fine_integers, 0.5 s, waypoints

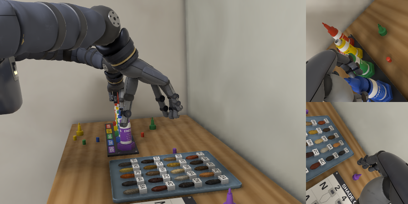R 406 -315 237, 0 0 -100, 96 30 0, 96, tips 15 -12 123, 21 106 124, 4 106 125, -13 107 122, -28 104 102. L 486 265 138, 0 0 -100, -32 -95 0, 33, tips 15 -23 125, 24 -71 126, 6 -70 125, -10 -40 66, -21 -39 60. Base. Camera 202 -969 395, 31 93 -18, 94 -32 -5
40608,-31492,23743,18620,25280,21,9600,1495,-1205,12306,2111,10565,12424,395,10633,12532,-1254,10669,12163,-2815,10436,10223,48579,26543,13802,-30975,5064,-22,3257,1525,-2275,12465,2366,-7086,12583,582,-6978,12544,-982,-4024,6580,-2140,-3899,5953,0,0,0

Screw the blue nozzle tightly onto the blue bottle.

40601,-31477,23755,18627,25281,-38,9600,1492,-1200,12307,2113,10562,12425,393,10631,12533,-1256,10666,12164,-2816,10434,10224,48540,26560,13785,-30969,5170,51,1047,1531,-2918,12390,2379,-6322,12497,581,-6443,12481,-985,-4030,6571,-2094,-3917,5878,-72,0,4
